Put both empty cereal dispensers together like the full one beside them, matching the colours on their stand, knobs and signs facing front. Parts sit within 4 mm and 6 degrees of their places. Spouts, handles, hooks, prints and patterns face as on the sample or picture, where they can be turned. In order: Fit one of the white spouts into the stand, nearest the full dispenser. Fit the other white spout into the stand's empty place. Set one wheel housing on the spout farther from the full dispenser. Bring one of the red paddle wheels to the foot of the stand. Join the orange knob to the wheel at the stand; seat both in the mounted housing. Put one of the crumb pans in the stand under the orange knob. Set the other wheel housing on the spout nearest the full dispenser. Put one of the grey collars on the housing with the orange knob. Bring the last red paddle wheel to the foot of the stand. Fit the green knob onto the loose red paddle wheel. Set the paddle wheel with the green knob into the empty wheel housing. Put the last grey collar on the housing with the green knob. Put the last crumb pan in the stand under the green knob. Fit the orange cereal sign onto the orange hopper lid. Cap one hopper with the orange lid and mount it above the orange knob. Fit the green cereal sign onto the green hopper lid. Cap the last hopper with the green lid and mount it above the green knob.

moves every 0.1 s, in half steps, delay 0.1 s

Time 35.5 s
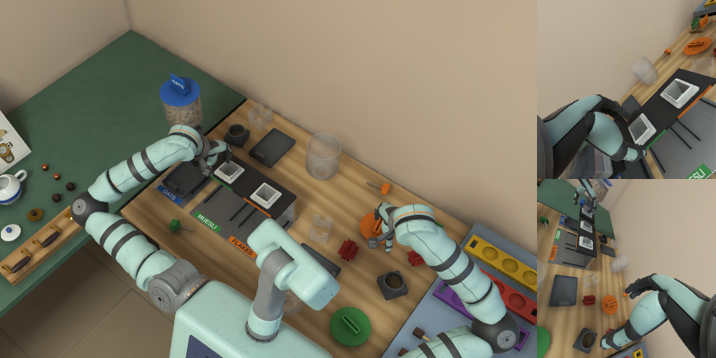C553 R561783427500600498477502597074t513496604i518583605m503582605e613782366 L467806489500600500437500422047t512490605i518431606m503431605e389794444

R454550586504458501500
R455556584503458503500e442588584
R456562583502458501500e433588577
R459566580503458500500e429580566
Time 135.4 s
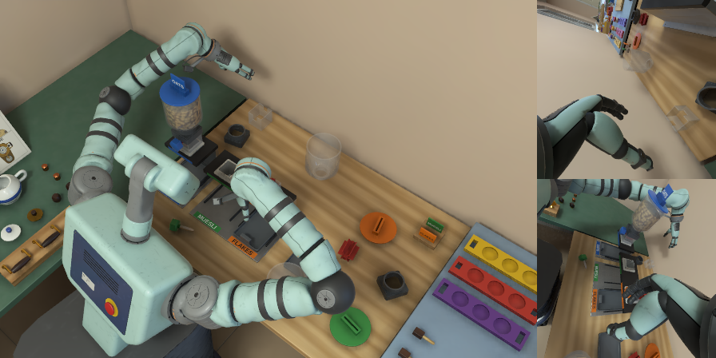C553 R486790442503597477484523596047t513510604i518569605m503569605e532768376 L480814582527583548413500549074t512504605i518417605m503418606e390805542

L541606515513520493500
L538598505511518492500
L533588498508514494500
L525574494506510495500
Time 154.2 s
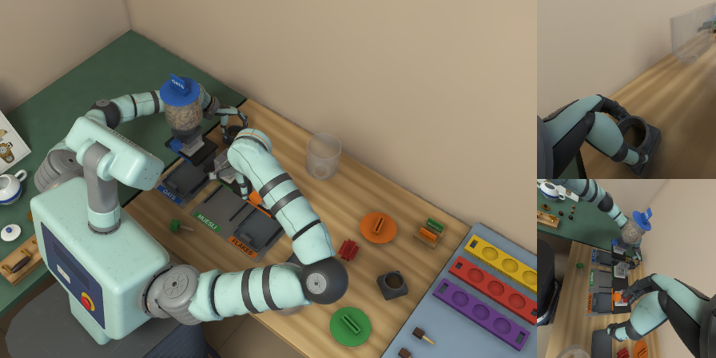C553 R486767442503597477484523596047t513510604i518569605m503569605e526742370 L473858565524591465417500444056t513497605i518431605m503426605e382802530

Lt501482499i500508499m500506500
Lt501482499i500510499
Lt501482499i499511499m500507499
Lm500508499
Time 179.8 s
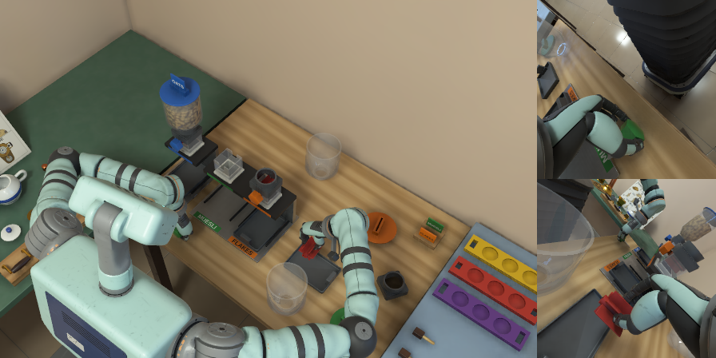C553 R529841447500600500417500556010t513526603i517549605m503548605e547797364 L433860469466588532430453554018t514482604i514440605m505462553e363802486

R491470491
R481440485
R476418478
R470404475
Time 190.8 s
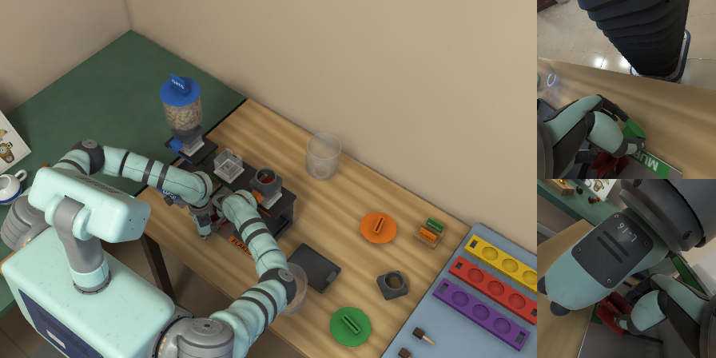C553 R464857481493600500452496588010t512527603i517549605m503549604e505800394 L450859472483588544461452579018t515483605i515441605m505462553e383786480

L512498507t501464485i504535482
L517496507t501462484i503536481
L517496507t501461483i503537480
L516496510
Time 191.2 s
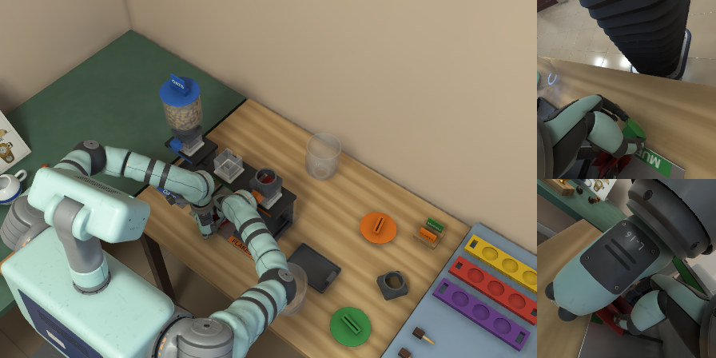C553 R464857481493600501452496588010t512527603i517549605m503549604e505799394 L452859473482588544461453579018t516482605i514442605m505462553e385786479

L516496510
L512496507
hold
L506496504
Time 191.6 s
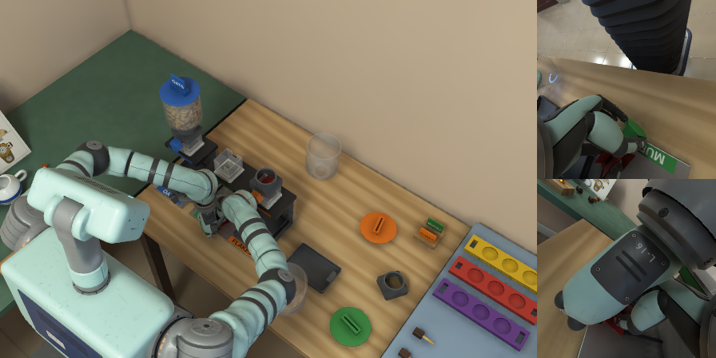C553 R464857481493600501452496588010t512527603i517549605m503549604e505799394 L454859474482588544461453579017t517482605i514442605m505462553e387786479

L501496502
L501496502
hold
Lt499462483
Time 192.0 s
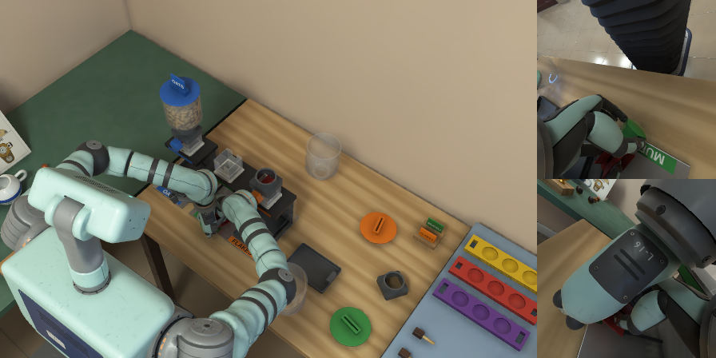C553 R464857481493600501452496588010t512527603i517549605m503549604e505799394 L453859474483588544461453579017t515482605i513442605m505462553e386786479

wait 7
L503492501
L496474491500496500500
L487454478499492498500
L470442452499490498500
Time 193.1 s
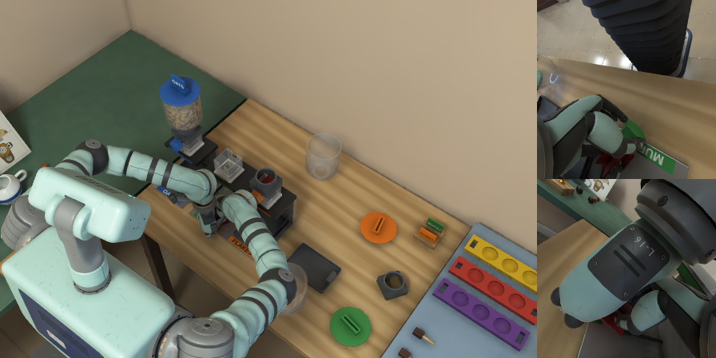C553 R463857481493600500452496588010t512527603i518548605m503550605e505799394 L452857472482588544459453578017t512481605i512441605m505462553e384784481

R499498498 L500502500500500500500
hold
Lt508477488i504517491
R499496498501500502500m501495499 L499500498t507484492i501506499
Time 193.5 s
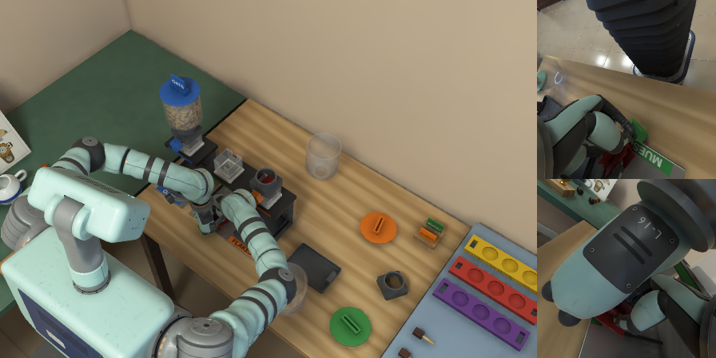C553 R463857481493600500452497588010t511525604i518548605m503549604e505799394 L452856472482588544458453578000t509456596i518472591m505462552e384784481

hold
Lt507485492i501507496
R499496498 Li502509494
Lt507487493i502507495
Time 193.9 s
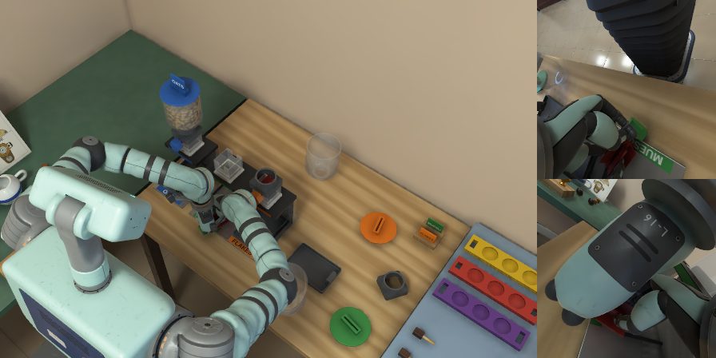C553 R463857481493600501452496588010t512525604i518548605m504549604e505799394 L452855472482588544458453578000t509451595i518474593m505462553e384784481

Lt503524510i496476511
Lt502521511i497480512m500502510
Lt502520510
Lt503513507i499487506
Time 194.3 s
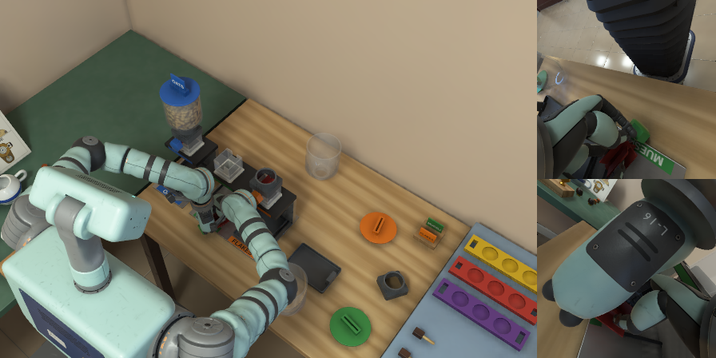C553 R463857481493600501452496588010t512525604i518548605m504548604e505799394 L452855472482588544458453578000t508458599i516467599m505463557e384784481

Lt503511506i499490505
Lt504505504
Rm500496500 Lt504498501
hold
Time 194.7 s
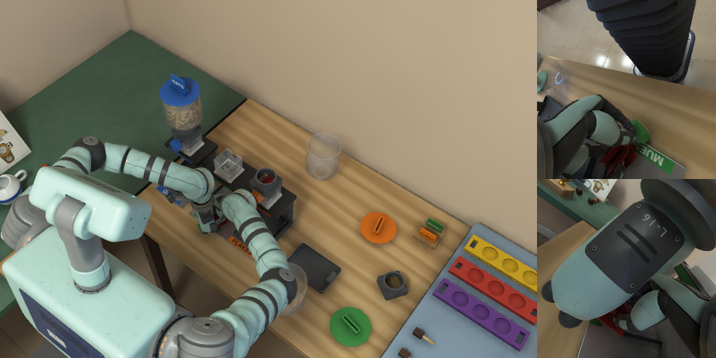C553 R463857481493600501452496588010t513525604i517548605m504548604e505799394 L452855472482588544458453578000t509468606i516461602m505463563e384784481

R499502498t501519494m500497500 L498498501i499496502
R499508498 L498494501t503502499i499490503
R498514496 L497494499t504508499i498483502
R498516496 L497496499t504513499i496475502
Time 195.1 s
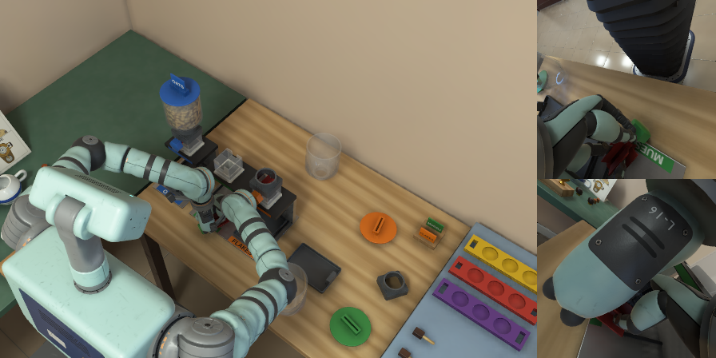C553 R463857481493600501452496588010t512526604i517548605m504549605e505800394 L452854472482588544458453578000t511469605i515458603m505463563e384783481

R500516496t503518494m500493497 Lt502517499i495467500
Lt500518500i495462499
L501514497497492504500t500513500i496462498
L500522496495484507500i498473499
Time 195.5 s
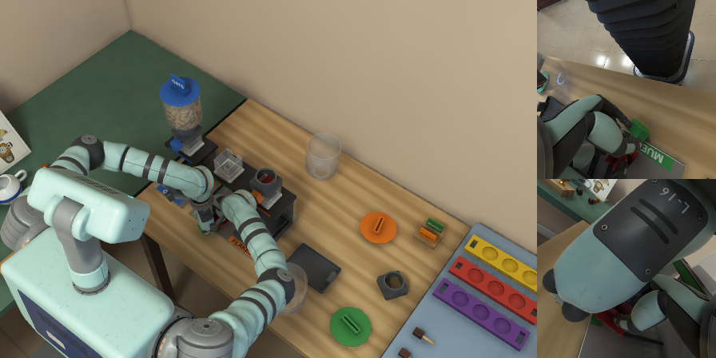C553 R463857481493600501452496588010t512526603i517548605m504549605e504800395 L452854472481588543458453577027t512486605i511429604m505463563e385784481

L499514498i502504502
L496508502i502514504
L497502504500498500500i502515503
hold
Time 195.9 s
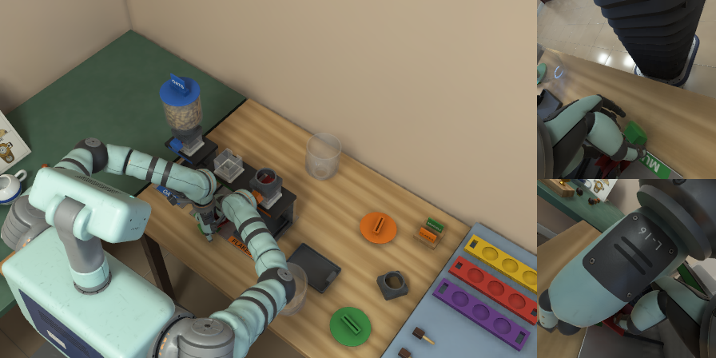C553 R463857481493600500452496588010t512526603i517548605m504549605e504799395 L451858472476588540454453575033t513491605i512427605m505463563e385785480

L500498500
hold
L499500498
L497504499507494501500
L498510501512490501500
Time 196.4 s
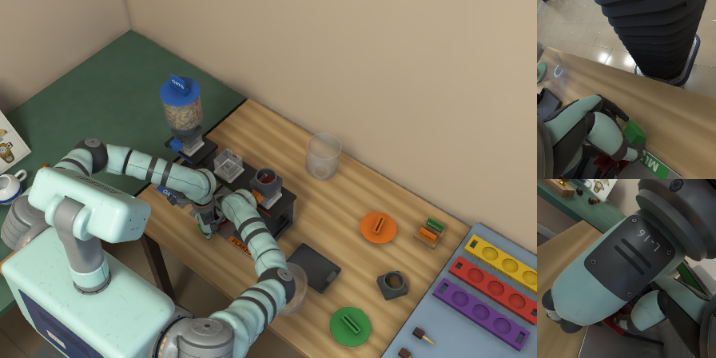C553 R463857481493600500452496588010t512526603i517548605m504549605e504799395 L451858472475588540453452574031t513491605i513431606m505463563e386785480

L498508501507494501500
L498504501
hold
hold
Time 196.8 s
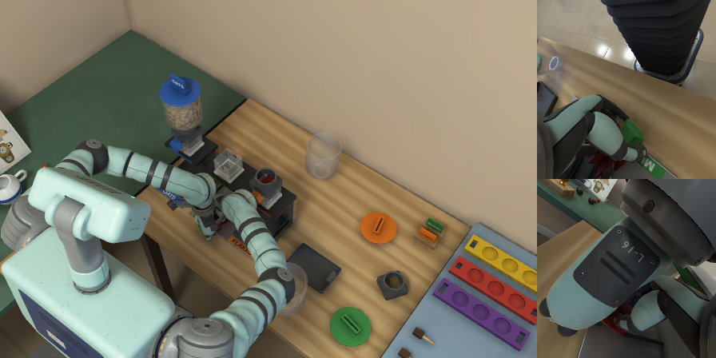C553 R463857481493600500452496588010t512526603i517548605m504549605e504799395 L451860472473586543450449570031t513491605i513431606m505463563e386786480

Lt500499500i500503500
Lt500497500i500504500
Li500505500
Lt500496500i500505500
Lt500496500i500506500
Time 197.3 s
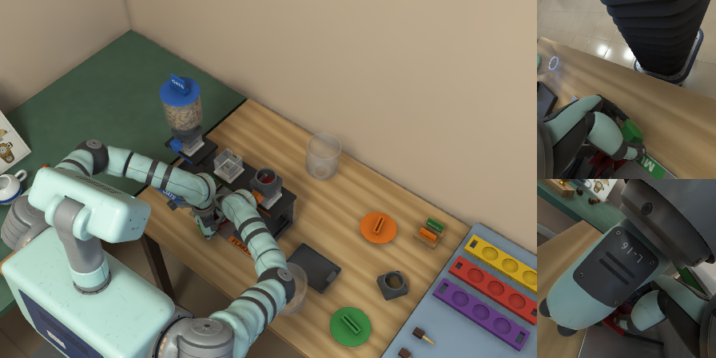C553 R463857481493600500452496588010t512526603i517548605m504549605e504799395 L451860472473586543450449570026t513488605i513436606m505463563e386786480

Lt500496500i500506500
Lt500496500i500501500
Lt500495500
Lt500495500
Lt500499499i500504499
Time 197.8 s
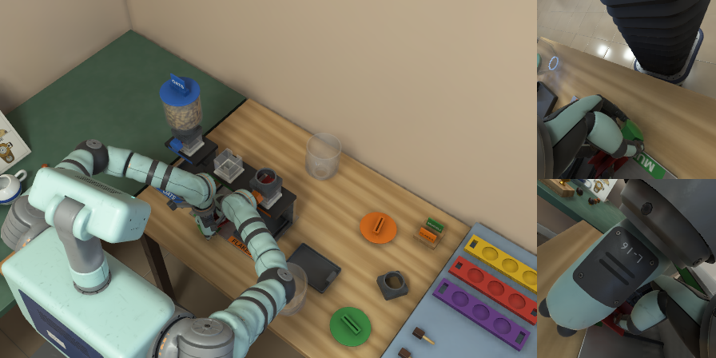C553 R463857481493600500452496588010t512526603i517548605m504549605e504799395 L451860472473586543450449570018t513482604i513439605m505463562e386786480

Lt501484496i502520495m500500498
Lt503470489i505532487m500500497
Lt504462483i506538481
L504496503m500500497
L507494505t504462483
L511496508m500500497
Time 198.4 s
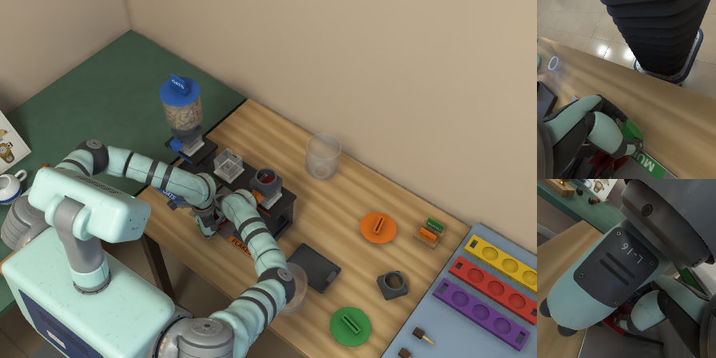C553 R463857481493600500452496588010t512526603i517548605m503549605e504799395 L451860472473586543451449570016t514481604i514441605m505463559e386786480

L516496510t503463483i505538481
L519496511502500499500
L517496512m500500498
L514496511
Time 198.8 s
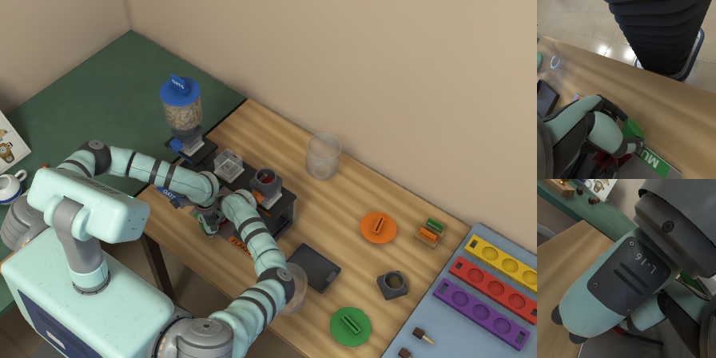C553 R463857481493600500452496588010t511526603i517548605m503549605e504799395 L453860473473586543451449570016t516481604i515441605m505463557e389786479

L513496509
L511496508t500463483m500500498
L508496507
R496516493500500500500 L504496505
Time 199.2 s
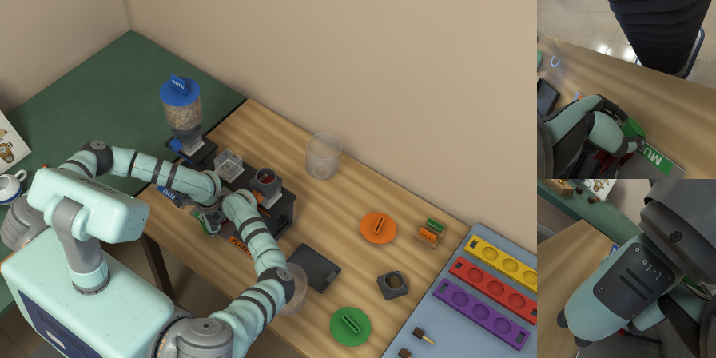C553 R464857481493600501452496588010t511527603i517548605m503549605e504799395 L454860474473586543451449570016t517481604i515440605m505463554e389786479

L501496502t500463483m500499499
L501496502
hold
hold
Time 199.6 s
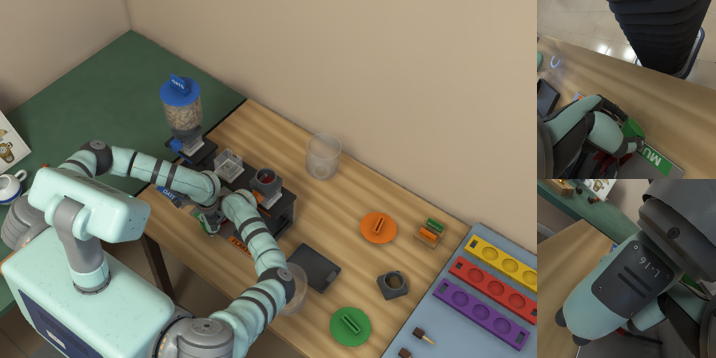C553 R464857481493600501452496588010t511527603i517548605m503549605e504799395 L454860474473586543451449570017t517481604i514440605m505462553e389786479

R496506493
R496498493t503513496i500491496m500494498
R496496493t501504499i500497499m500498499
Rt500499500i500501500m500501500
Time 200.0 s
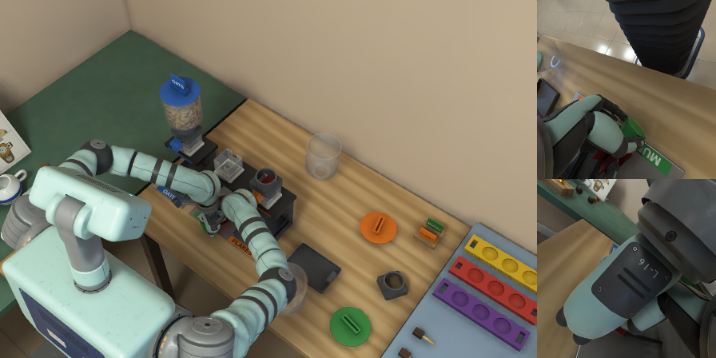C553 R464857481493600500452496588011t511526603i518549605m503549604e505799394 L454860474473586543451449570017t517481604i514440605m505462553e389786479

R495498494t500499500m500501500
Rt501498500i500501500m500502500
Rt501498500i500502500m500502500
Rt502494500i500507500m501507500
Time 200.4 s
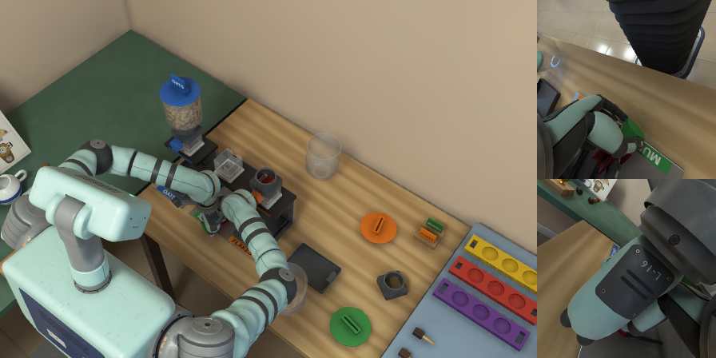C553 R463857481493600500452496588016t510524603i517552605m503553605e505800394 L454859474473586544451449570017t515481604i514440605m505462553e388786479

Rt502486501i500514500m501513501
Rt503482501i500514500m500513501
Ri500509500
Rt501496500m500504500
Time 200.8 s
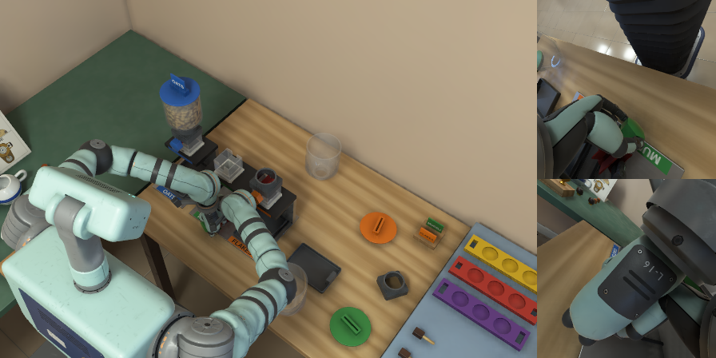C553 R463857481493600500452496588045t513508604i518566606m503565606e505800394 L454859474473586543451449570017t515481604i514440605m505462553e389786479

Rt500503500
R501496497
R501488497t499503500 Lt503463483
R501480497
R505476491
